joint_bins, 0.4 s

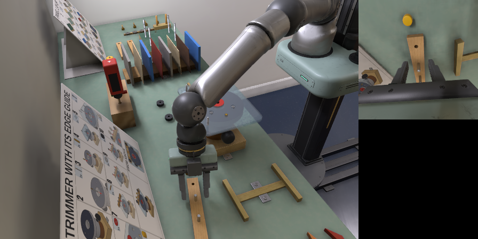R joints -35 71 -18 43 38 57 117, 688 414 30, 8 33 -94, -97 25 0, 45. Torso joints 526. Base. Camera 837 805 641, -22 -72 -66, -94 33 -5

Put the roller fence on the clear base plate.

128 134 129 123 128 126 127 105 128 128 128 128
